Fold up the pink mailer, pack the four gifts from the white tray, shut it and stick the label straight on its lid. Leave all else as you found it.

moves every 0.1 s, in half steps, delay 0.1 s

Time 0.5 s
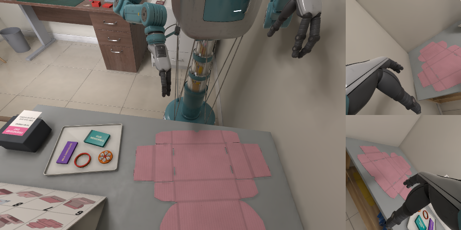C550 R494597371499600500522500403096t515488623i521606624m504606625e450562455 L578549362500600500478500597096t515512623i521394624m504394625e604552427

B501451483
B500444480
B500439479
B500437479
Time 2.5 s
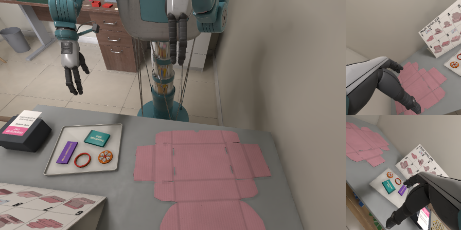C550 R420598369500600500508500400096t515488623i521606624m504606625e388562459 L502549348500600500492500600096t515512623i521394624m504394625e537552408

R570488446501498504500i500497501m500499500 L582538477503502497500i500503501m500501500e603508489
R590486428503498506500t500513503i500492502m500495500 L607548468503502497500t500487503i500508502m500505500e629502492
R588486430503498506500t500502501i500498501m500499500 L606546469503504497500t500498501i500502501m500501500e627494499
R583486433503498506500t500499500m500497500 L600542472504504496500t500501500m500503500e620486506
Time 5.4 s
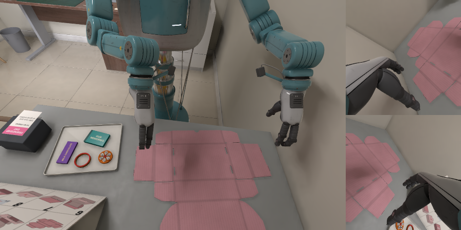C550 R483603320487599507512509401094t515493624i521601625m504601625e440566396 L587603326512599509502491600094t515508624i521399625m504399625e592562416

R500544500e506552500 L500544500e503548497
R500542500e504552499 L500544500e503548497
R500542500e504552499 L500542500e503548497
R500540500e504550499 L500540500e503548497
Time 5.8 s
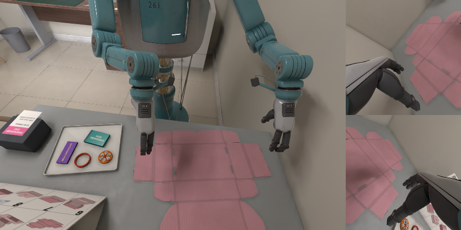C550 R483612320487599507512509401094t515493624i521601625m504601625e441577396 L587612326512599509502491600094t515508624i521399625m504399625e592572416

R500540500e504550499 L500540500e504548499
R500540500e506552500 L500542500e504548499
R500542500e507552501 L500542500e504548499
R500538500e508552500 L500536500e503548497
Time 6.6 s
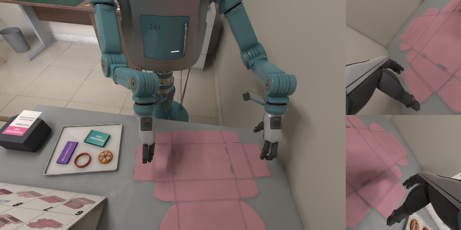C550 R483626320487599507512509401094t515493624i521601625m504601625e444598396 L587626326512599509502491600094t515508624i521399625m504399625e594591415

L500500500
L500502500
hold
R501512487e496492490 L500510486
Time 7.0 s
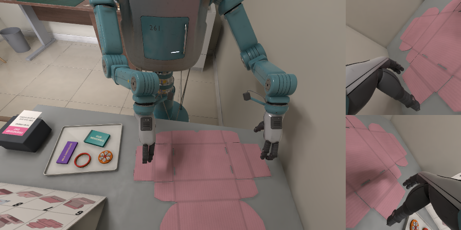C550 R483626320487599507512509401094t515493624i521601625m504601625e444598396 L587626326512599509502491600094t515508624i521399625m504399625e594591415

R502530455e487470465 L502530455
R503544425e491450446 L503546425
R503550417e505438441 L503552414
R502542432e511442452 L502542432
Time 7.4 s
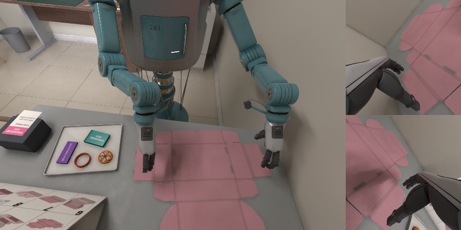C550 R484631312486599508512509401094t515492624i521601625m504601625e443593389 L588631317512599509502491600094t515508624i521399625m504399625e589589408

R501520465 L501520465
R501504490
hold
hold
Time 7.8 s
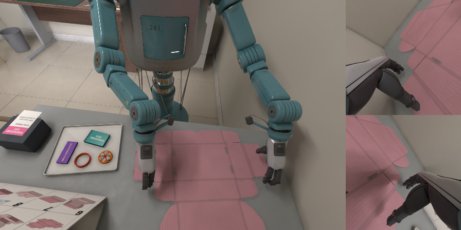C550 R484637303487599508512509401094t515493624i521601625m504601625e445585383 L588636308512599509502491600094t515508624i521399625m504399625e583584399

R501522496e500498497 L497524500497500500500
R501540493e503492494 L496542499
R501536496e501492496 L496540499
R501518499499500499500e500494497 L497520497
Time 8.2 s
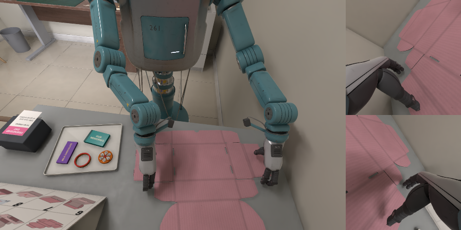C550 R484641302487599507512509401094t515493624i521601625m504601625e445584382 L588641308512599508502492600094t515508624i521399625m504399625e582586400

R500508500
L500504500
hold
hold
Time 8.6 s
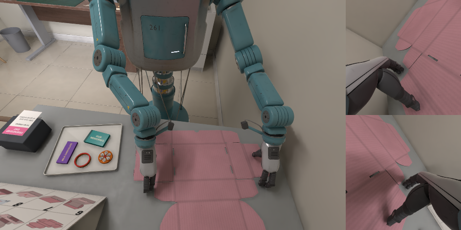C550 R485643302487599506512508401093t515493624i521601625m504601625e445583382 L588643308512599507502493600093t515508624i521399625m504399625e581586399

R501504507 L496504507
R504504513 L493504513
R509504517 L489504517
R507504518 L490502518
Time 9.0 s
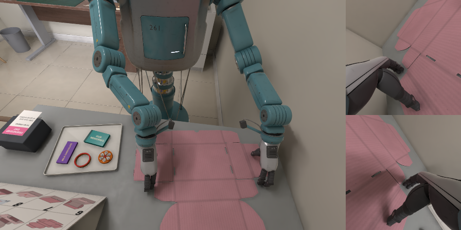C550 R485643304487599506512508401094t515493624i521602625m504602625e444585382 L587643309512599507502493600094t515508624i521398625m504398625e582587401

R502504533501504501500i500499501 L490502518503504500500i500501501
R493504550501508501500 L489502520503510500500
R486504560501512501500m501498501 L486504520501512499500
R485504561503512500500 L489504520500512500500
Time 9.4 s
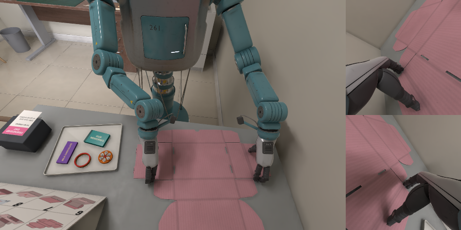C550 R485643311487599506508507401095t515493624i521602625m504602625e441590386 L584643313513599507506493600094t515507624i521398625m504398625e583590405

R488504558503512500500 L487504519501512501500
R489504557503512500500i500498500m500497500 L487502519503512500500m501501501
R489504557504512501500 L486502517503512500500i501502500m501502501
R489504557504512501500e479522524 L487504516503512500500
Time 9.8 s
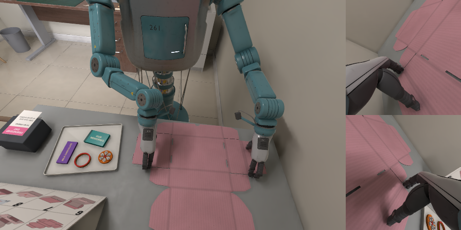C550 R483643323488599507500507400093t515493624i521600626m505601625e435597393 L582643316514599505514493599094t515507624i521399626m504398625e585592408

R489504557503512500500e480520526 L486504517501512501500
R491504555503512500500 L485504519501512501500i501500500
R492504557504512501500m499499500 L485504519503512500500m500501500
R492504557504510501500 L485504516503512500500
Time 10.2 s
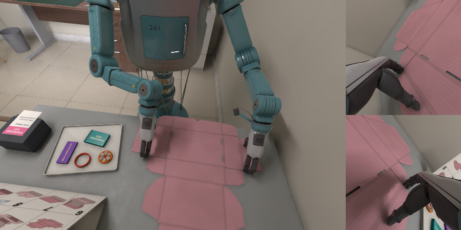C550 R481643334489599508492507401093t515493624i521601625m505600625e431602399 L579643320514599504522493597093t515507624i521400625m504399626e587593411

R492504557503510500500 L485504516503512500500
R492504557501512501500 L485504519503512500500
R492504557503512503500m500500501 L483504520503512500500
R493504552504512501500 L483504517503510500500m501500499
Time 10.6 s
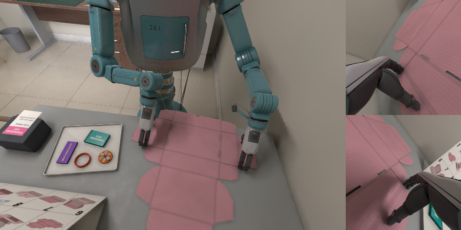C550 R479643346490599508484507402093t515493624i521601625m504600625e428606406 L576643323514599503530493595093t515507624i521399625m504399626e588594414

R495504534503508500500 L489504511501508501500i500500501
R496500513 L496500504
R493480501 L501478496
R491454497e494490480 L504454493501500499500m499499501
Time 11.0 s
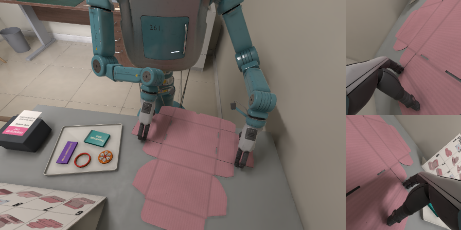C550 R478643351490599510480507402093t515493624i521600625m504601626e428608410 L574643324514599503534493594093t515507624i521399626m505399625e589595416

R494436503i500501500m500500499 L507436499
R499438510 L507438507i500498499
R502462510 L504460507
R501486504 L501484504
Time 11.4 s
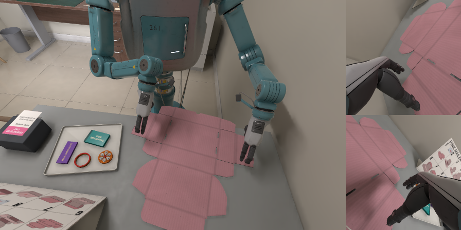C550 R477631352490599510479508402093t515493624i521601625m504601625e427606406 L575631325515599503534492594092t515507624i521402627m504398626e592592414

R500498500
hold
Rt512491497i501508498m500508500
Rt511481492i502512495m501514497
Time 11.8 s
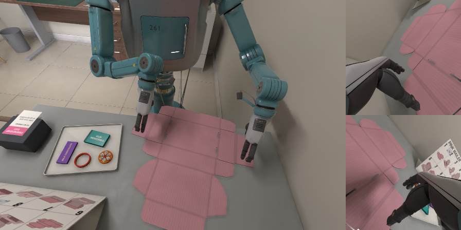C550 R477630353490599510479508402094t515492624i521601625m504601625e428606406 L575630325514599503534492594092t515507624i521403627m504398626e593592414

Rt510479491i502509497m501514497
Rt507484492i502508497m501514496
Rt505491495i502508496m500514495
Rt509493495m500514494
